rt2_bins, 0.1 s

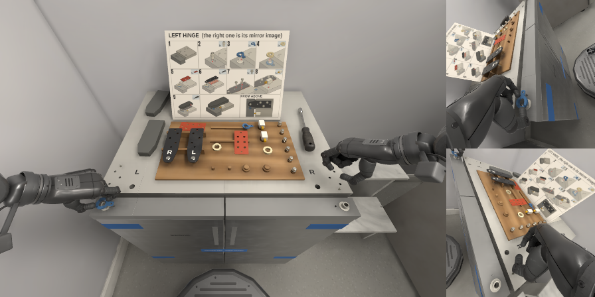R 383 -292 65, -7 13 -99, 76 65 4, 9, tips 18 30 106, 18 64 107, 6 44 74, -10 40 66, -21 39 60. L 330 321 7, 12 7 -99, -49 87 0, 13, tips 17 -27 107, 17 -66 108, 6 -45 63, -10 -43 56, -22 -42 51. Base. Head 0 43. Camera 127 0 465, 65 0 -76, 0 -100 0

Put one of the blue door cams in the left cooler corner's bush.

0 132 133 130 128 130 124 231 128 128 128 128 128 128 128 128 128 128 128 128 128 128 128 128 128 128 128 128 128 255 128 128 128 128 128 128 128 128 128 128 128 128 128 128 128 128 128 128 128 128
